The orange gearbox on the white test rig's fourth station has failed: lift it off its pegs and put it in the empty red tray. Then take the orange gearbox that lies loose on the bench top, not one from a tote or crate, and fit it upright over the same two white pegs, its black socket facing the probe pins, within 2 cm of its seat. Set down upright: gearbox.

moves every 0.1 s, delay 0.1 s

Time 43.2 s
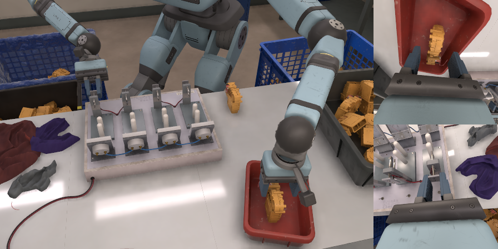C543 R429662456517550415402500480019e355617568 L554664370499600500400499500066e598615459

L494485544501497500500
L493495550501497500500
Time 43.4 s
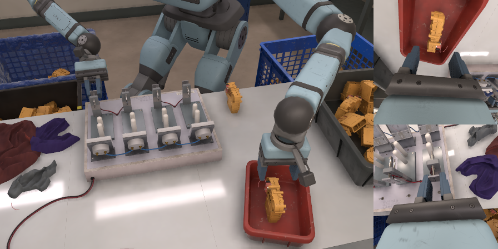C543 R429662457517550415402500480019e355617568 L553658378499600499400499499066e604613462

L493500551501498500500
L492501552500498500500e531486521
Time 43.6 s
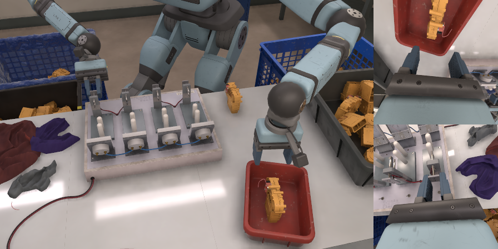C543 R429662456518550415402500480019e355617568 L552657389499600499400499497066e612611467

L492501553500497500500e527484519
L493501553501497500500e524484518
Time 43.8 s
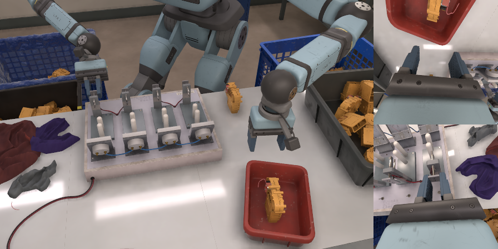C543 R429662456518550415402500480019e355617568 L550657400500600499400500495066e619608471

L493502552
L492502552501498500500
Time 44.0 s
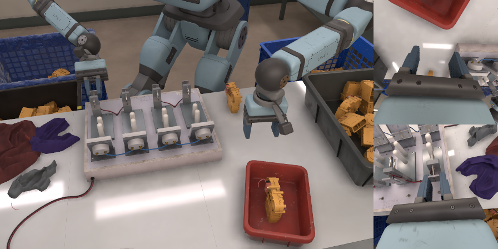C543 R429662457518550415402500480019e355617568 L549657412500600499400500493066e624604475

L492502552501497500500
L492502552501497501500
